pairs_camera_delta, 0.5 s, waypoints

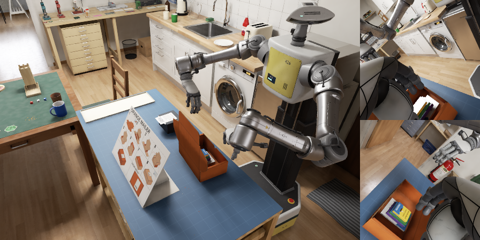R 65 -65 1348, -8 87 49, 47 47 -75, 59, tips 12 13 134, 25 89 136, 6 88 135, -11 89 131. L 225 125 1090, -2 69 73, 1 73 -69, 63, tips 12 -12 134, 25 -91 135, 6 -91 135, -11 -90 131. Base. Camera 992, -1 -81 -59

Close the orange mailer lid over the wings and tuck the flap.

R: position x=-49 y=-11 z=-18 rotation rx=-2.5 ry=-24.8 rz=-11.0 grip=-1 thumb thumb_x=+0 thumb_y=+0 thumb_z=+0 index index_x=+0 index_y=-1 index_z=+0 middle middle_x=+0 middle_y=+1 middle_z=+0 ring ring_x=+0 ring_y=+0 ring_z=+0 | L: position x=-60 y=-17 z=-14 rotation rx=-5.9 ry=+3.1 rz=+15.1 grip=-4 thumb thumb_x=+0 thumb_y=-1 thumb_z=+0 index index_x=+0 index_y=+3 index_z=+0 middle middle_x=+0 middle_y=+3 middle_z=+0 ring ring_x=+0 ring_y=+1 ring_z=+0 | base forward=+0 left=+0 turn_left=+0.0
